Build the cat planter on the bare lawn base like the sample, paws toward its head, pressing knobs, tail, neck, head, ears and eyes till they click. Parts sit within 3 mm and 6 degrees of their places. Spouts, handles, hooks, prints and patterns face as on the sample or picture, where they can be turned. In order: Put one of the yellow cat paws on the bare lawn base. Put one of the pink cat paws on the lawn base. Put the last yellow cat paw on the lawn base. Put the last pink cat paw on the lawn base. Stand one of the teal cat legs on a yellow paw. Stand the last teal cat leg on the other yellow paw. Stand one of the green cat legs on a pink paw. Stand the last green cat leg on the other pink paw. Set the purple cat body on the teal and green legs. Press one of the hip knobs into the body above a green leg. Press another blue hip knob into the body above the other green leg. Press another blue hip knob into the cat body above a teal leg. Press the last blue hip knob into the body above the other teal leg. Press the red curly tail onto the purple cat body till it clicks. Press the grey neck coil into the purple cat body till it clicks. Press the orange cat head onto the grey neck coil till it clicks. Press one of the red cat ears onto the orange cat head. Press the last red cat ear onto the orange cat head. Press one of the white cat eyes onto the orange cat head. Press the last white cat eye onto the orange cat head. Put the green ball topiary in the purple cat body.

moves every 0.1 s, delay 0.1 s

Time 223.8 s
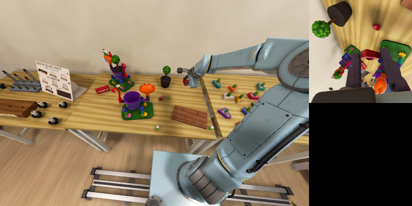C551 R546604391471583548517554418030e578524297

R477478495506488487500
R475480494506489488500
R474483493506489488500
R472486493506488487500
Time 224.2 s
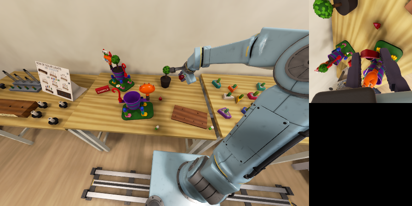C551 R536594388478583551542556428030e567519291

R471488493507488487500
R470490493507488487500
R469491493506488487500
R469493493506489487500
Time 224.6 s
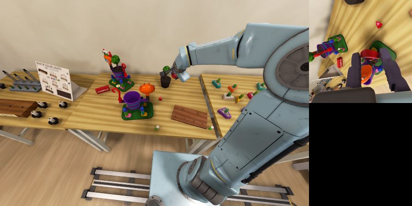C551 R523590385484581556564552444030e557516286

R469494493506488487500
R468496492506488487500
R469497492507488487500
R468498492507488487500
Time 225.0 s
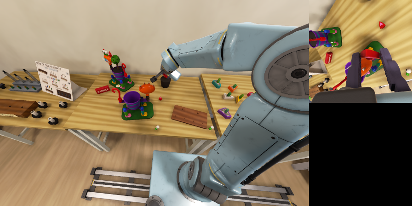C551 R509587382490578561582541461030e550515284

R468499493506488487500
R468501493506489487500
R468501492507488487500
R468501492507488487500
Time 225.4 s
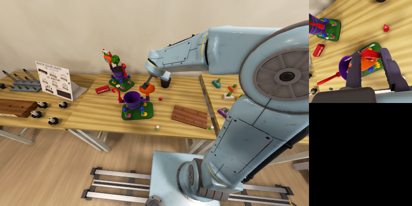C551 R495587378493574567594527481030e545516284

R468503493506488487500
R467505493506488487500
R466510492506489488500e489507519
R467515492505491490500
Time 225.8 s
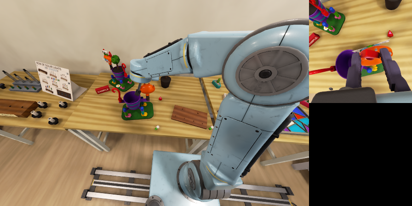C551 R481589375494568573600508500030e540517289

R477519496503494494500
R488519497502497497500
R497512499
hold
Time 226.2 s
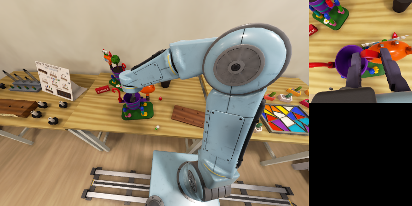C551 R473596373494565576600500508030e536520297

hold
hold
R500501500499497503500
R500502500499493505500
R500502500499492506500
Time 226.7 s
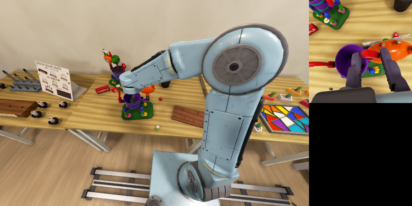C551 R473597373491565575600502510030e536520297

R500502500499492506500
R500501500
hold
hold
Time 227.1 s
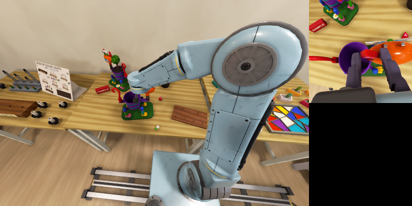C551 R473598373479565573598510520030e539519296

hold
R500502500501499500500
R499505500
hold
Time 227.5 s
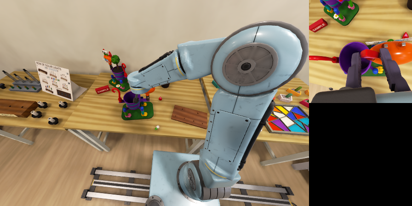C551 R473598373479565573597509520030e539519296

hold
R501500500
hold
hold
hold
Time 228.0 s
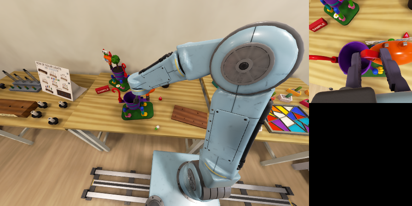C551 R473599373478564573597509521030e539520296

R500500500500499500500
hold
R500501500
R500502500
R500503500
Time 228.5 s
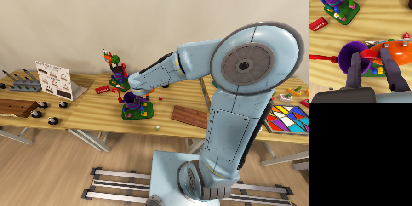C551 R473599373478564573597509521030e539519296

R500503500
R500503500
R500502500
R500501500
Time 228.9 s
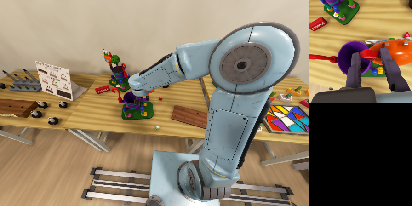C551 R473600373478564573597509521030e539520297

hold
hold
R500503500
R500505500
R500506500
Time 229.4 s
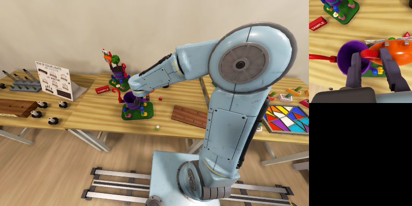C551 R473601373478564573597509522030e539520298

R501505500
R502506501
R502507502
hold
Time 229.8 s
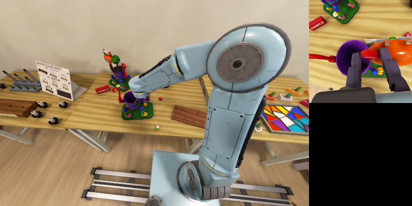C551 R473603373477564574597509522029e538521299

hold
R503508502
R503510502
hold
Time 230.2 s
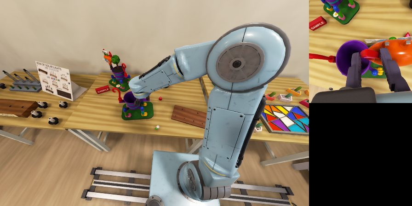C551 R473603373477563574597509522029e538521299

hold
hold
R503511502
R504513503
hold
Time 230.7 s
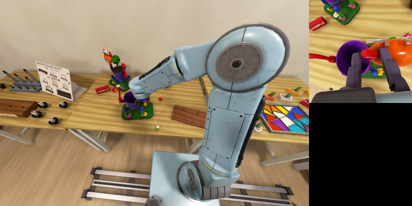C551 R472603373477563575597509523029e538521300

hold
hold
R503506501497501501500
R502501499
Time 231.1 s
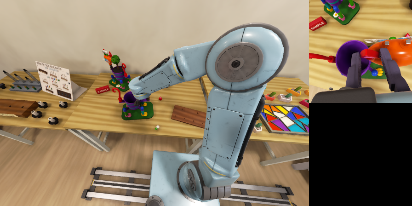C551 R472603373477562575597508523029e538521300

R501500499
hold
R499501500500500500500
R499501501500500500510
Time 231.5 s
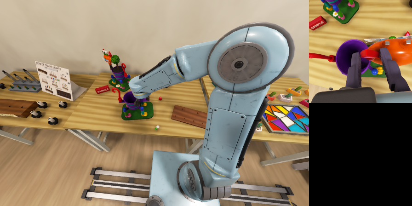C551 R473602372477564574597509522029e538520298

R499501501500500501506
hold
hold
hold
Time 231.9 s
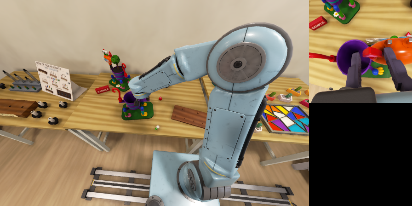C551 R472603372477563574597509522035e538520299

hold
R499501500
R498501500
hold
hold
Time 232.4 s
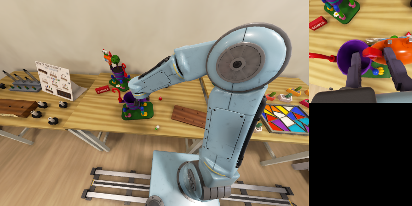C551 R472603372477563574597509522035e538520299

hold
R502490493
R504478487
R505463484
R504455487499500500505
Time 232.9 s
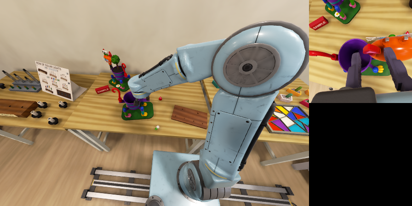C551 R473598369477563574597510522036e539518293

R503452492
R502454496498501500500
R502456500496501499500
R502458501494501499500
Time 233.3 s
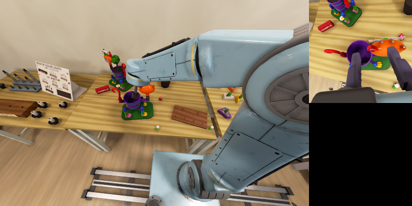C551 R474578366478565573597510521041e541514277

R503460503492501499500
R505458508490501499500
R508453512488501498500e507503522
R513456520487502498500
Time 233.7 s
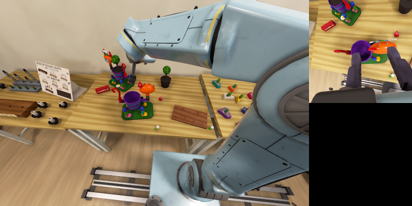C551 R476559367480573565598511518041e542514275

R518463528488502498500
R521475536488501498500
R524490542488502498500
R526509545487502498500
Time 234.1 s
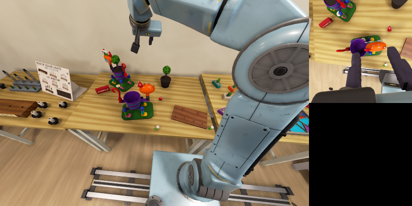C551 R483543378483584551598511514041e545518293

R524526541488502498500
R520538534488502498500
R517545527488502498500
R513550521488502498500
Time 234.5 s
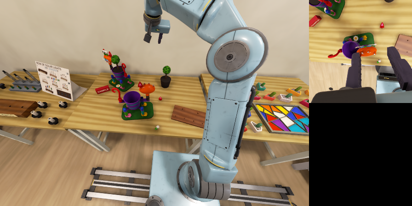C551 R493552395487593534599511509041e544527313

R511553516488503498500e505520529
R508555512488502498500
R507555509488502499500
R506554507488502499500
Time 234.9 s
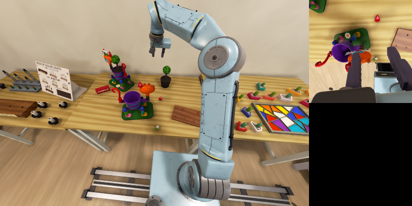C551 R498574403490598517599509504041e546536325

R505555506487502498500
R504555504487502498500
R503555503488502498500e501528526
R503555503488502498500
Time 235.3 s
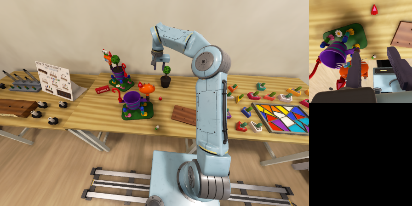C551 R500598405493600498600507499041e546546336

R503556502488502499500
R502556500487502499500
R503555500487502498500
R503554501488502498500
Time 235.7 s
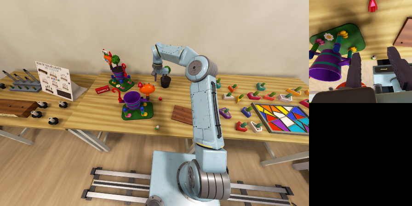C551 R501623406494598479600505495041e545560347

R502554500488502499500
R503553499490502499500e496542519
R503551499492501499500e497539515
R503543499495500499500e498532511
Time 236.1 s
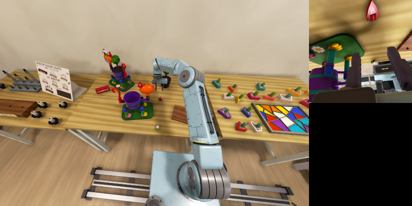C551 R502646406496593463600501492041e543577356

R502532500498500499500
R502518500
hold
hold
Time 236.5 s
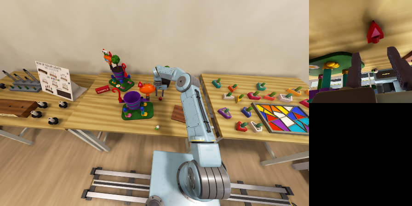C551 R503661406497591458600500492041e542587359

hold
R504505500506500502500
R506511500512501503500
R507514500514501504500
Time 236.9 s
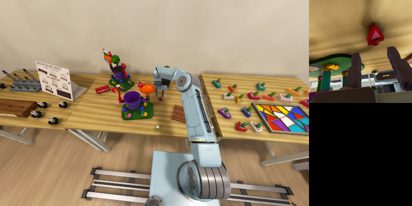C551 R504662405496592461600501492041e544586359

R504515501513501504500
R504514500508501502500
R504511499
R503507500
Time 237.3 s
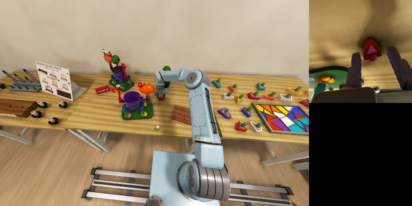C551 R506668406491597478599507491041e553581357

hold
R500502500500500500484
hold
hold
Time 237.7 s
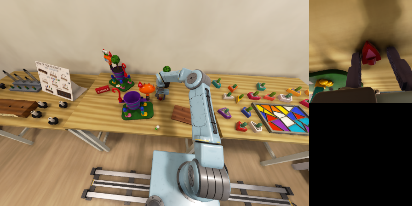C551 R507670406491597479599507490038e553581357

hold
hold
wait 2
R499501500500500501490
hold
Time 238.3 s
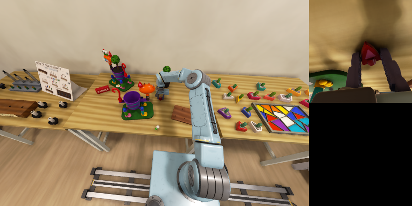C551 R507670406491597479599507490030e553581357

hold
hold
hold
R499494500
R499486500
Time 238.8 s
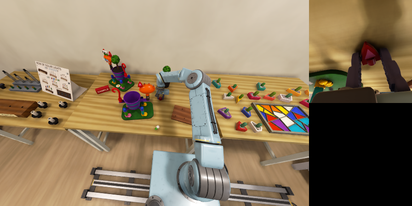C551 R507669405491597479599507490029e553581357

R500476500
R500474500
R500488500
R500504500
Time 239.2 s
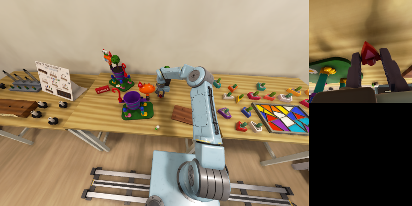C551 R507660406490597479599508491029e553576355

R500509500e502507503
Re503504502
hold
hold
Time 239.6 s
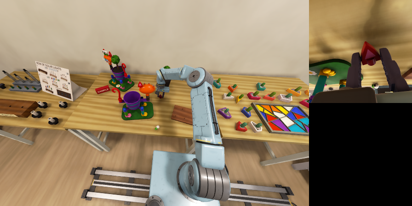C551 R507663405490597479599508490029e554578356

hold
B500494500
B500483500
B500470500
B500459499
